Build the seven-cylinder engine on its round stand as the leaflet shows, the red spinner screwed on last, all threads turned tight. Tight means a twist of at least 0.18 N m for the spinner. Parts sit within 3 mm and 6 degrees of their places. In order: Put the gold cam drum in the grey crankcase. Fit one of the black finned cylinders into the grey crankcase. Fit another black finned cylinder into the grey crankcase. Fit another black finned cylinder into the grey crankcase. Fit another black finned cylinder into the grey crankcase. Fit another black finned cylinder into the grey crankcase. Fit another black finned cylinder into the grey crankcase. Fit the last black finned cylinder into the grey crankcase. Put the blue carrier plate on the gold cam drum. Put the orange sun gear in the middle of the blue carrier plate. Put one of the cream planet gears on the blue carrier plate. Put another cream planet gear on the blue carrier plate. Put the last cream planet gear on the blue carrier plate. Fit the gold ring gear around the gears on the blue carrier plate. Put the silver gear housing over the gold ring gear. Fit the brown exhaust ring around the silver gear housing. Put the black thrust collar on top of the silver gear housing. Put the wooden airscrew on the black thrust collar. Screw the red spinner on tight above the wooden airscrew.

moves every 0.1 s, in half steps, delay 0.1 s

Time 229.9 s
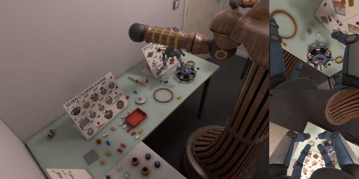C545 R663716594500600500410500457043t500468679i532500679m500531679r468500679e766661596 L556751571500600500433500575149t500588679i644500659m500419679r354500657e494637500

L496440502498494499500t500492500m500512500e499466494
L491440508500494500500t500492500m500512500
L482456516500496500500t500492500m500512500
L471484523500494500500t500492500m500512500
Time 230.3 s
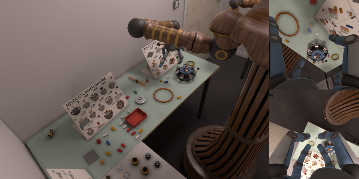C545 R663715594500600500410500457043t500468679i532500679m500531679r468500679e766661596 L555738572500600500431500572125t500578679i644500659m500433679r354500657e493629498

L471516523500494500500t500492500m500512500
L481542518500494500500t500489500m500512500e506530518
L490558510500494500500t500488500m500512500e506536518
L496562502500494500500t500488500m500512496e505542514
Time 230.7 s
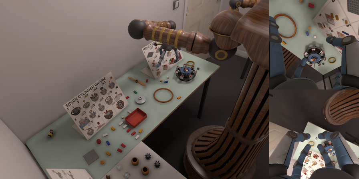C545 R663715595500600500410500457043t500468679i532500679m500531679r468500679e766661596 L550743578501600499427501569100t500566679i644500659m500447679r354500657e494632499

L498562496502494501500t500488500m500512491e503546510
L500558497502494501500t500488500m500510489e504542508
L500556497502494501500t500488499m500512488e505540509
L500552497502496501500t500488493m500511492e507534511
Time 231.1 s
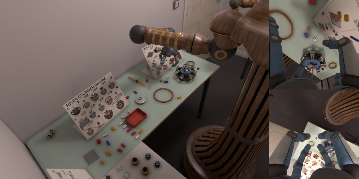C545 R663715594500600500410500457043t500468679i532500679m500531679r468500679e766661596 L550757578501600499424501565070t500551679i644500659m500462669r354500657e495641501

L500550497502496501500t500488489m500511495e505532507
L500546497t500490487m500509498e507534508
L500542497500498500500t500488490e505532504
L500538497501496498500t500490494m500504500e505526504
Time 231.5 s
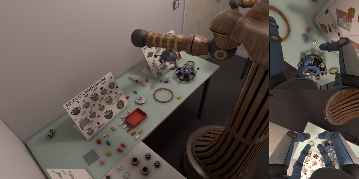C545 R663716594500600500410500457043t500468679i532500679m500531679r468500679e766661596 L549768578500600499423501563043t500536667i644500659m500474663r354500657e496648503

L500534497t500492498e505522504
L500530497502498501500t500495499
L500526497t500496500
L500522497t500496500
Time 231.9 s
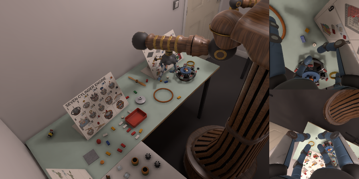C545 R663715594500600500410500457043t500468679i532500679m500531679r468500679e766661596 L550776578500600500421501562030t500526663i644500659m500477663r354500657e497653504

L500520497t500503500m500502499r500500501
L500516497t500502498i499500501m500505497r504500503
L500512497t500498500i502500498m500500501r500501500
L500508497m500499501r499500500
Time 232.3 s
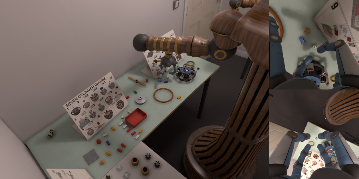C545 R663716594500600500410500457043t500468679i532500679m500531679r468500679e766661596 L549780578500600500421500562028t500527662i644500660m500480661r356500659e498657504

L500504497
Li503500497
hold
hold
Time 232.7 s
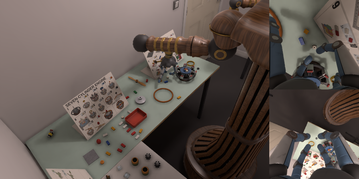C545 R663716594500600500410500457043t500468679i532500679m500531679r468500679e766661596 L549781578500600500421500562025t500523663i643500660m500478663r354500658e498658504

L501510498500498500500
L500522500500496500500
L498530499500494500500i504500496
L498532499
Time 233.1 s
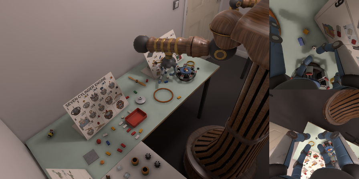C545 R663716594500600500410500457043t500468679i532500679m500531679r468500679e766661596 L550785578500600499420500560025t500523663i643500660m500478663r355500659e499660504

L500530497502498501500
L500526497e508516506
L500518497e506512505
L500510497e503506502
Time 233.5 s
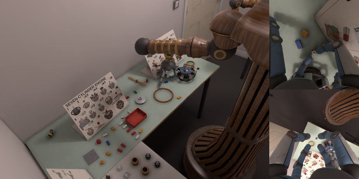C545 R663715594500600500410500457043t500468679i532500679m500531679r468500679e766661596 L549791578500600500419500559025t500523663i643500660m500478663r355500659e500664505

L500504497
L498502499
hold
hold
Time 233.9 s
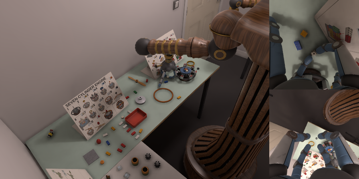C545 R663716594500600500410500457043t500468679i532500679m500531679r468500679e766661596 L549792578500600500419500559025t500523663i643500660m500478663r355500659e500665506

hold
Lt500495500i503500498m500505500
hold
Lt500495500m500505500
Lt500495500m500505500
Lt500495500m500505500
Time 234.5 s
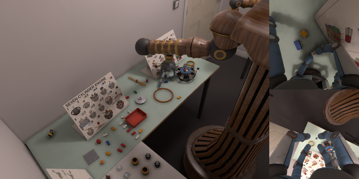C545 R663716594500600500410500457043t500468679i532500679m500531679r468500679e766661596 L549792578500600500419500559016t500518663i645500658m500482663r355500659e500665506

Lt500495500m500505500
Lt500499499m500503498
Lt500498497i496500504m500506495r502500501
Lt500497496i493500506r504500504
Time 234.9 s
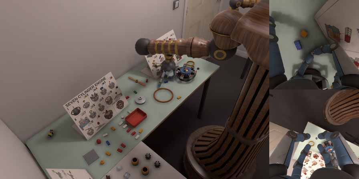C545 R663715594500600500410500457043t500468679i532500679m500531679r468500679e766661596 L549792578500600500419500559011t500515664i646500657m500484665r355500659e500665506

Lt500496497i492500506m500506496r505500504
Lt500495497i493500506m500507496r504500503
Li492500506r505500504
Lt500494497i492500506m500508495r508500506
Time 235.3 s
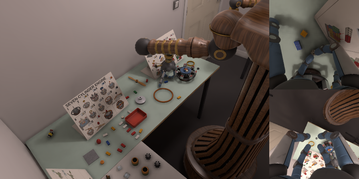C545 R663716594500600500410500457043t500468679i532500679m500531679r468500679e766661596 L549792578500600500419500559010t500515663i638500664m500485663r361500664e500665506

L500496497
L500488497t500494496i493500505m500509494r506500504
L500482497i493500504r505500503
L500478497r505500503
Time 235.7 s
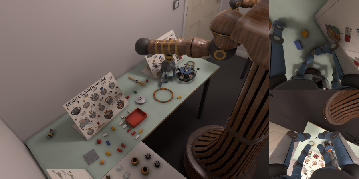C545 R663716594500600500410500457043t500468679i532500679m500531679r468500679e766661596 L549791578500600500419500559010t500515663i630500670m500485663r369500669e500664505

L500468497t500495496i498500501m499508495r506500503
L500452497t500496497i497500501m499506496
L500448497500496500500t500497498i499500500m499505497r502500501e491468495
L500452497500492500500i500500499e492470497
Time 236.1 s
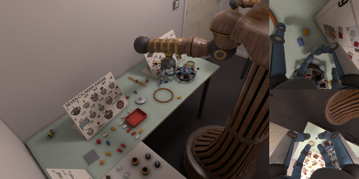C545 R663716594500600500410500457043t500468679i532500679m500531679r468500679e766661596 L549783578500600500419500559010t500515663i624500673m500485664r376500673e498658504

L501456498498484499500m500505497r499500499e496478499
L504458498498472499500i503500498r498500499e495484496
L508456499500460500500i503500499e495484496
L514454498500450500500t500496497i501500500m500506496r499500499e497488498
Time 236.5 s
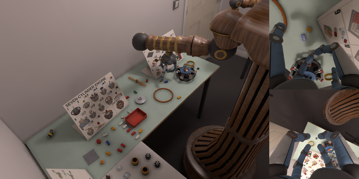C545 R663716594500600500410500457043t500468679i532500679m500531679r468500679e766661596 L550774578500600500412500548010t500515663i625500672m500485664r375500673e497654503

L518450499500438500500i497500502m500507495r503500501e500490503
L527448501500428500500t500495496i494500503r504500502e500492503
L533452500498420499500i494500503m500509494r507500504e501526496
L538456500498416499500t500494495i494500503r507500503e504574485
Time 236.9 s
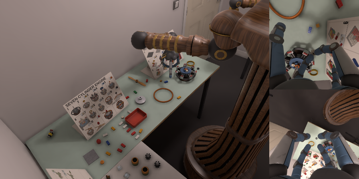C545 R663716594500600500410500457043t500468679i532500679m500531679r468500679e766661596 L554763579500600501400500503010t500515663i624500673m500485664r376500673e496651502

L538460500500416500500i495500503r506500503e507574488
L538464500500416500500i495500502e513546505
L540466504500416500500t500494496m498509494r502500501e515524517
L544468502500416500500e517520521
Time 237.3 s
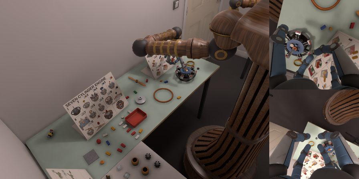C545 R663715594500600500410500457043t500468679i532500679m500531679r468500679e766661596 L562754579500600500419500442010t500514663i618500676m501485664r383500676e497663500

L544470502500416500500e517520521
L547474501498416499500e520520526
L547474501498416499500e522520527
L550476501500416500500e526524528
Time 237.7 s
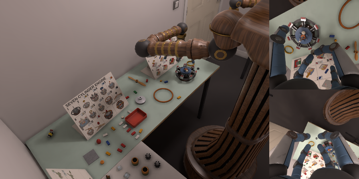C545 R663716594500600500410500457043t500468679i532500679m500531679r468500679e766662596 L572748580500600500471500404009t500514663i615500677m501485664r384500677e501667505

L553482501500418500500e529528528
L554496502500422500500e532532530
L552508502500428500500e533534529
L540524501500440500500
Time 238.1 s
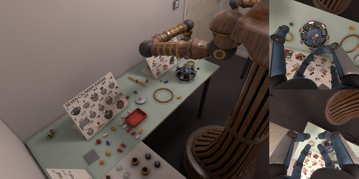C545 R663716594500600500410500457043t500468679i532500679m500531679r468500679e766661596 L586745581500600500539499408009t500514663i615500677m501485664r384500677e509675512

L526534500501452498500
L512536497501464498500
L505534497502474501500
L502544497502484501500e509524495
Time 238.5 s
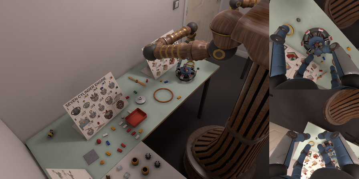C545 R663716595500600500410500457043t500468679i532500679m500531679r468500679e766661596 L591751582501600499566499425009t500514663i615500677m501485664r384500677e512682513

L500554497e508524493
L500554497501498498500e507526491
L500548497t500495496m498510492e508524493
L498534499
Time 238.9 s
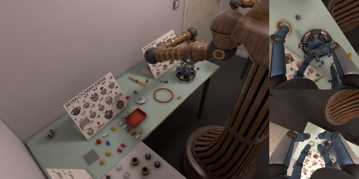C545 R663716594500600500410500457043t500468679i532500679m500531679r468500679e766661596 L591762581500600499572499431009t500514663i615500677m501485664r384500677e514687511

L501520496t501496497m498509494
L500510497m497508494
Lt500498498i503500499m497505496r497500499
L500500497i507500497m498505496r493500497
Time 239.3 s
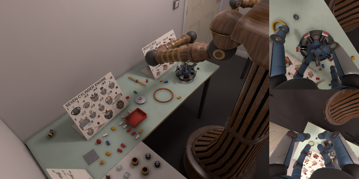C545 R663715594500600500410500457043t500468679i532500679m500531679r468500679e766661596 L591768581501600500572499431010t500514663i615500677m500485663r384500677e515690510

Lt500497498i509500496r491500496
Li508500496r492500496
hold
L497498498i504500498m499504498r496500498
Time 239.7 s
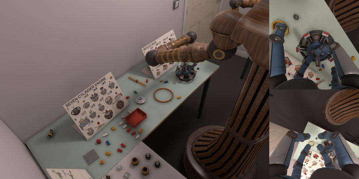C545 R663716594500600500410500457043t500468679i532500679m500531679r468500679e766661596 L591768581501600500572499431010t500515664i624500673m499486663r376500673e515690510

L494500498499496502500
L492500497499492502500
L491500495499490502500i501500499m500504497r498500498
L491498495498490503500
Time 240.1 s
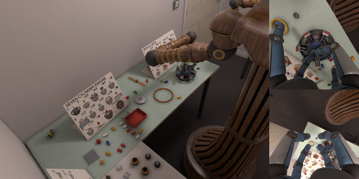C545 R663716594500600500410500457043t500468679i532500679m500531679r468500679e766661596 L590768581500600499574499433010t500514663i628500671m499485664r372500671e515690510

L494502498
L498506499500498500500r500501500
L500508497
L500508497
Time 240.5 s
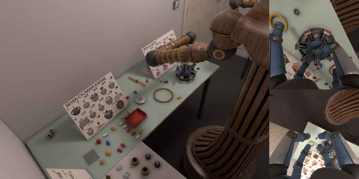C545 R663716594500600500410500457043t500468679i532500679m500531679r468500679e766661596 L589769581499600498577500437010t500514663i628500671m499485663r371500670e515691510

L501510496
L501512496i499500501m500506496r502499501
L500512497t500497498i497500502r504499502
L500512497i496500502r504500502
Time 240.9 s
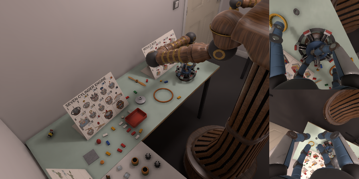C545 R663715594500600500410500457043t500468679i532500679m500531679r468500679e766661596 L589770581499600498577500437010t500514662i628500671m499485662r372500670e515692510

hold
Li500501500m501506498r499500500
Li503500499r498500499
Li503500498r497500499
Li502500499r498500499
L500506497
L500500497e501494506
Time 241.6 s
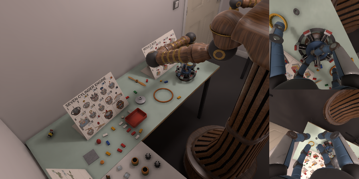C545 R663716594500600500410500457043t500468679i532500679m500531679r468500679e766662596 L589770581499600499577500437010t500515662i628500671m499485662r372500671e515692510

L500496497
L501494496
L501490496i501500499
L500488497t500495497i499500500m501506496r501500500
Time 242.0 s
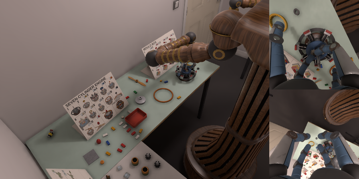C545 R663716595500600500410500457043t500468679i532500679m500531679r468500679e766662596 L589770581499600498577500437010t500515663i628500671m499485663r372500671e515691510

L501492498496496502500i497500502m501507495r502500501
L504496498493492505500t500494496i494500503m501508494r504500502
L506498499491490508500i492500504m501509494r507500504
L506500499490488510500
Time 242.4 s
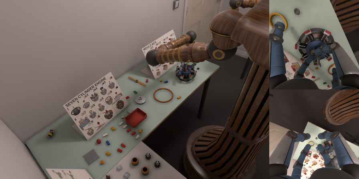C545 R663715594500600500410500457043t500468679i532500679m500531679r468500679e766661596 L589768581497600496579499439010t500514663i626500672m499485663r373500672e516690512

L507500498487486510500t500495496i494500503m501508495r507500503
L507498498487486510500t500497497i497500502m501505496
L506498499492492507500t500496497i500500501m501506496r501500500
L501500498496496505500i501500500r499500500
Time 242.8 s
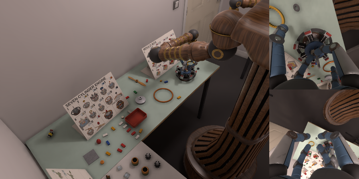C545 R663716595500600500410500457043t500468679i532500679m500531679r468500679e766661597 L591768581491599486585500447010t500514663i618500676m499485664r382500676e522690519

Li499500500m501507495r500500501
Lr502500501
L500498497i497500501r503500501
hold
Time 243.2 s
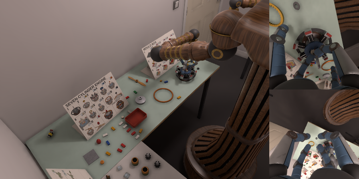C545 R663715594500600500410500457043t500468679i532500679m500531679r468500679e766661597 L591768581489598484586501449010t500514663i617500676m499485663r382500676e524690520

hold
L501498496502498501500
L501498496506496502500
L501500496506496502500
L500500497506496502500
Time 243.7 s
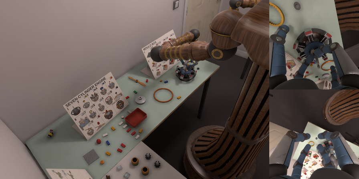C545 R663716595500600500410500457043t500468679i532500679m500531679r468500679e766661596 L591768581489598485587503450010t500514663i616500677m499485663r384500677e523690520

L500502497e500496503
L500506497
L498508499
L500510497
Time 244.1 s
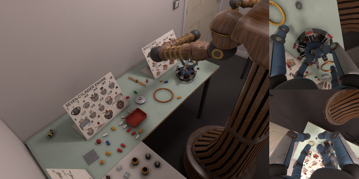C545 R663715594500600500410500457043t500468679i532500679m500531679r468500679e766661596 L591769581488598488588505452010t500514663i616500677m499485663r384500677e523690520

L500510497
L500508497
L500504497
L500502497
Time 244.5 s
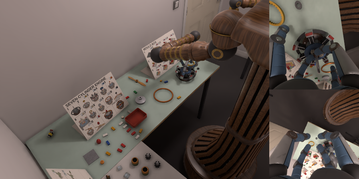C545 R663716594500600500410500457043t500468679i532500679m500531679r468500679e766661596 L591771581488598488588505452010t500514663i616500677m499485663r384500677e523691519

hold
hold
hold
Lt500498499m501504498
Lt500499500m500501500
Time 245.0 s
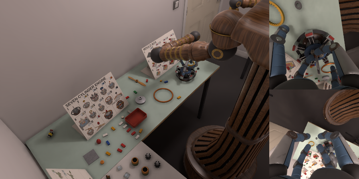C545 R663716594500600500410500457043t500468679i532500679m500531679r468500679e766661596 L591772581488598488588505452010t500514663i616500677m499485663r384500677e524691519

Lt500501500m500499500
Lt500502500m500498500
Lt500503500m500497500
Lt500507500i512500494m500493500r488500494
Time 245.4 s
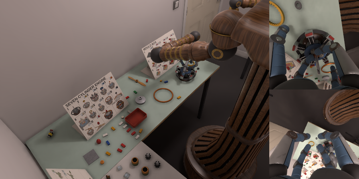C545 R663716594500600500410500457043t500468679i532500679m500531679r468500679e766661596 L591772581488598488588505452012t500516663i616500677m499484664r384500677e524691519

Li517500491m500493499r480500489
Li517500490r480500488
Li516500489r484500489
Li514500489r488500491
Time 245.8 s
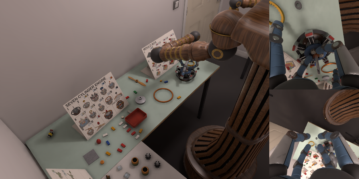C545 R663716594500600500410500457043t500468679i532500679m500531679r468500679e766661596 L591772581488598488588505452025t500522663i632500668m499478663r365500666e524691519

Li511500491
Lr495500496
Li503500497
hold
